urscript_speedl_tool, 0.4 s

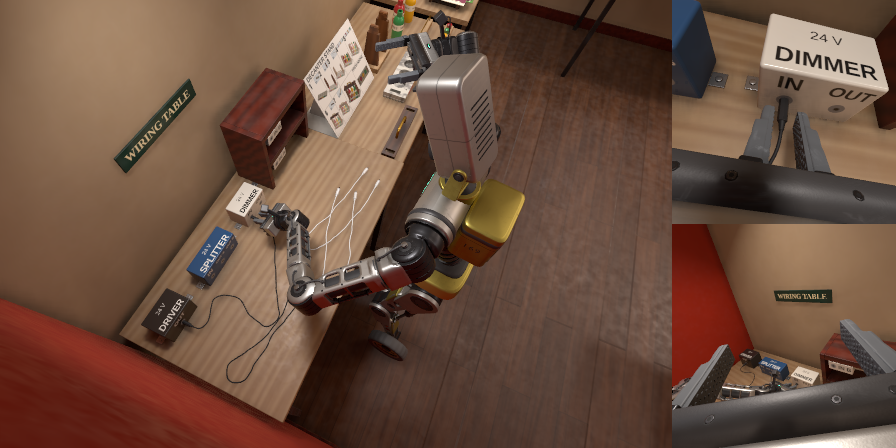R 133 641 803, -98 7 -21, -21 -2 98, 110. L -262 1181 652, -72 58 38, 47 0 88, 21. Base. Camera 1239, 1 88 47, 100 -1 0

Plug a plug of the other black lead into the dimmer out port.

speedl(in_tool([0.000, 0.000, 0.000, 0.00, 0.00, 0.00]), a=5) # right
rq_move(0) # right
speedl(in_tool([-0.012, -0.018, -0.100, -0.55, 0.18, 0.37]), a=5) # left
rq_move(139) # left
set_base([0.000, 0.000, 0.000])
